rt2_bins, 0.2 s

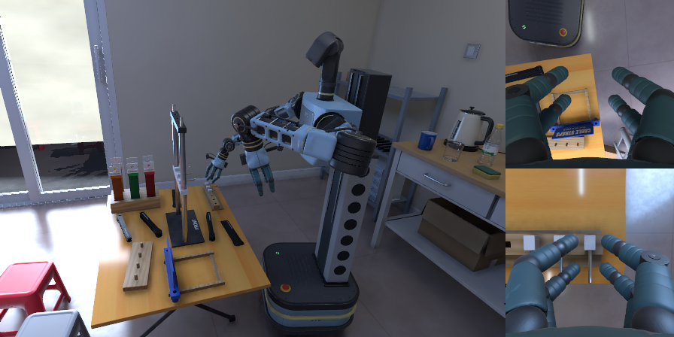R 510 -424 536, 45 13 -88, 28 -96 0, 24, tips 19 -20 131, 19 20 131, -19 20 131, -19 -20 131. L 308 309 870, -30 -3 -95, -12 99 0, 46, tips 19 31 131, 19 -31 131, -19 -31 131, -19 31 131. Base. Camera 438 1155 1303, -10 -91 -40, -99 8 6

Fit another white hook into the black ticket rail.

0 129 128 118 128 127 129 201 128 128 128 128 128 128 128 128 128 128 128 128 128 128 128 128 128 128 150 128 128 128 128 128 128 128 128 128 128 128 128 128 128 128
